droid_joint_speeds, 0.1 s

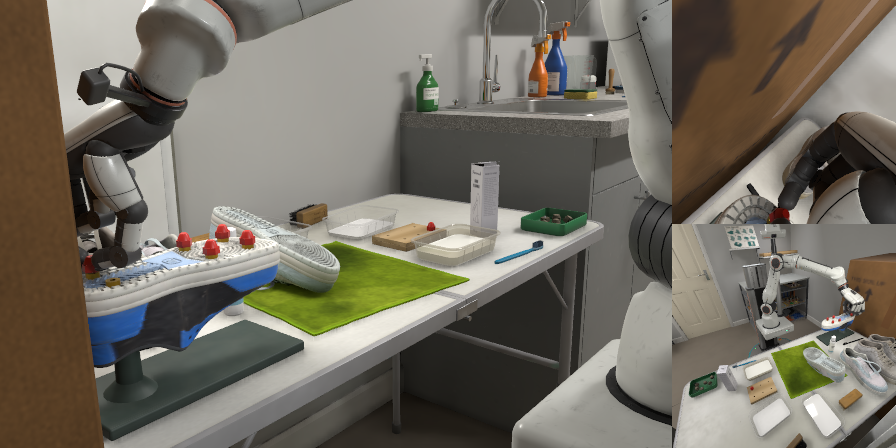R joints -47 14 95 -43 47 37, 548 446 857, 4 1 -100, 96 27 4, 2, tips 25 49 154, 27 81 157, 9 64 89, -14 60 80, -31 59 73. Torso joints 282. Base. Camera -112 767 1072, 66 -71 -24, -74 -67 -3

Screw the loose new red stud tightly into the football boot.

[0.00, 0.01, -0.02, -0.02, 0.04, 0.05, 1.00, 0.000, 0.000, 0.000, 0.000, 0.000, 0.000, 0.000, 0.000, 0.000, 0.000, 0.000, 0.000, 0.000, 0.000, 0.000, 0.000, 0.000, 0.000, 0.00]
